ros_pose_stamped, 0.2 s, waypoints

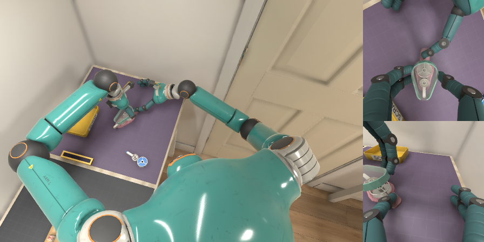R 580 3 27, 50 69 -52, 84 -52 11, 109, tips 0 -64 146, 12 63 147, -12 63 147. L 516 78 57, 6 -16 -98, -93 -37 0, 44, tips 0 34 145, 12 -27 146, -12 -27 146. Base. Camera 1 140 917, 40 -26 -88, -42 -91 7
right_pose: {position: {x: 0.5801, y: 0.0026, z: 0.0268}, orientation: {x: -0.748, y: -0.448, z: -0.450, w: 0.194}}
right_gripper: {position: 0.1093}
right_thumb: {thumb_x: 0.0000, thumb_y: -0.0635, thumb_z: 0.1459}
right_index: {index_x: 0.0115, index_y: 0.0629, index_z: 0.1467}
right_middle: {middle_x: -0.0115, middle_y: 0.0629, middle_z: 0.1467}
left_pose: {position: {x: 0.5157, y: 0.0785, z: 0.0574}, orientation: {x: 0.824, y: -0.560, z: 0.072, w: 0.051}}
left_gripper: {position: 0.0441}
left_thumb: {thumb_x: 0.0000, thumb_y: 0.0342, thumb_z: 0.1449}
left_index: {index_x: 0.0115, index_y: -0.0270, index_z: 0.1464}
left_middle: {middle_x: -0.0115, middle_y: -0.0270, middle_z: 0.1464}
base: {forward: 0.0000, left: 0.0000, turn_left: 0.000}

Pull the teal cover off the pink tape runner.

right_pose: {position: {x: 0.5802, y: 0.0019, z: 0.0358}, orientation: {x: -0.745, y: -0.455, z: -0.454, w: 0.178}}
right_gripper: {position: 0.1108}
right_thumb: {thumb_x: 0.0000, thumb_y: -0.0654, thumb_z: 0.1457}
right_index: {index_x: 0.0115, index_y: 0.0626, index_z: 0.1466}
right_middle: {middle_x: -0.0115, middle_y: 0.0626, middle_z: 0.1466}
left_pose: {position: {x: 0.5161, y: 0.0779, z: 0.0636}, orientation: {x: 0.825, y: -0.561, z: 0.051, w: 0.038}}
left_gripper: {position: 0.0294}
left_thumb: {thumb_x: 0.0000, thumb_y: -0.0017, thumb_z: 0.1309}
left_index: {index_x: 0.0115, index_y: 0.0030, index_z: 0.1353}
left_middle: {middle_x: -0.0115, middle_y: 0.0041, middle_z: 0.1344}
base: {forward: 0.0000, left: -0.0001, turn_left: 0.000}
